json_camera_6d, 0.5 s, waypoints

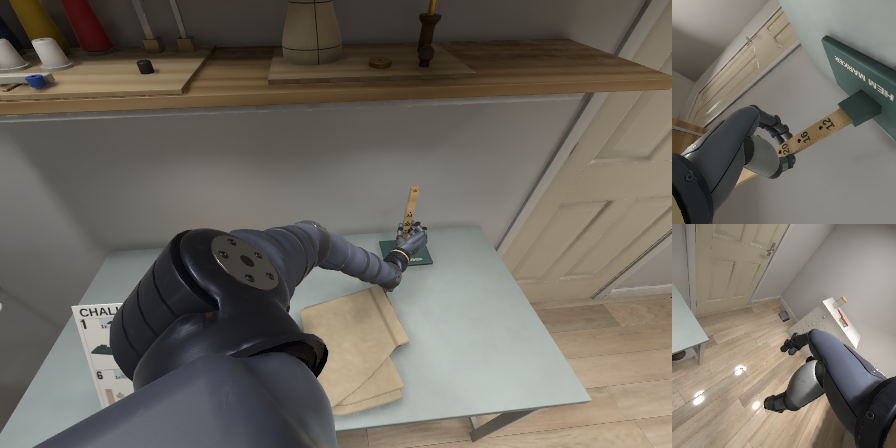R 573 209 3, 0 71 70, 85 -38 38, 79, tips 15 -1 124, 24 91 126, 6 95 125, -10 40 66, -21 39 60. L 233 8 929, -7 -70 71, -100 7 -3, 21, tips 14 -28 124, 24 -64 126, 6 -65 126, -10 -44 56, -22 -42 51. Base. Head 57 45. Camera 1561, 0 -71 -70
{"right": {"position": [0.573, 0.209, 0.003], "rotation": [-0.534, -0.595, 0.601, 0.845, -0.376, 0.379], "gripper": 0.079, "thumb": [0.015, -0.001, 0.124], "index": [0.024, 0.091, 0.126], "middle": [0.006, 0.095, 0.125], "ring": [-0.010, 0.040, 0.066], "little": [-0.021, 0.039, 0.060]}, "left": {"position": [0.233, 0.008, 0.929], "rotation": [0.031, 0.710, 0.703, -0.997, 0.069, -0.027], "gripper": 0.021, "thumb": [0.014, -0.028, 0.124], "index": [0.024, -0.064, 0.126], "middle": [0.006, -0.065, 0.126], "ring": [-0.010, -0.044, 0.056], "little": [-0.022, -0.042, 0.051]}, "base": [0.000, 0.000, 0.000], "head": [1.000, 0.781]}

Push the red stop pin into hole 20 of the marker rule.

{"right": {"position": [0.591, 0.268, 0.069], "rotation": [-0.514, -0.617, 0.596, 0.858, -0.363, 0.365], "gripper": 0.037, "thumb": [0.015, 0.021, 0.124], "index": [0.024, 0.072, 0.126], "middle": [0.006, 0.072, 0.125], "ring": [-0.010, 0.040, 0.066], "little": [-0.021, 0.039, 0.060]}, "left": {"position": [0.246, 0.029, 0.885], "rotation": [0.003, 0.725, 0.689, -0.999, 0.039, -0.037], "gripper": 0.039, "thumb": [0.015, -0.020, 0.124], "index": [0.024, -0.074, 0.126], "middle": [0.006, -0.073, 0.125], "ring": [-0.010, -0.042, 0.061], "little": [-0.021, -0.039, 0.056]}, "base": [0.000, 0.000, 0.000], "head": [0.998, 0.781]}
